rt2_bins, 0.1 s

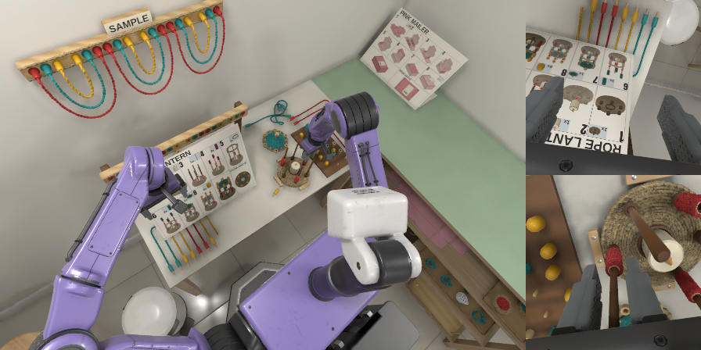R 408 -407 102, 0 0 -100, 6 100 0, 27. L 452 165 366, 0 0 -100, 0 100 0, 94. Base. Camera 121 182 1096, 30 -34 -89, -62 -78 9

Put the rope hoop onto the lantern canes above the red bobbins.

0 128 128 145 128 128 128 181 128 128 128 128 128 128 0 128 128 128
